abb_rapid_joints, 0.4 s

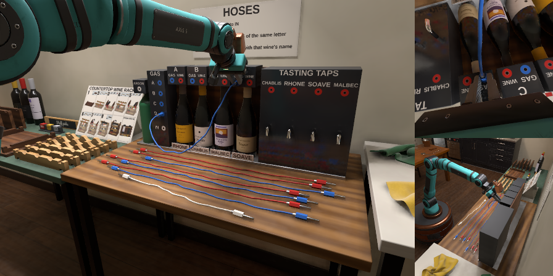R joints 7 16 79 10 33 -12, 991 -99 322, 79 -1 -61, 1 100 0, 15. Camera 99 -403 427, 86 41 -32, 42 -91 -3
MoveAbsJ [7.3,15.9,78.6,9.6,33.3,-12.2], vmax, fine, tool0;
g_MoveTo 14.5;

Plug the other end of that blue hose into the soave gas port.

g_MoveTo 25.5;
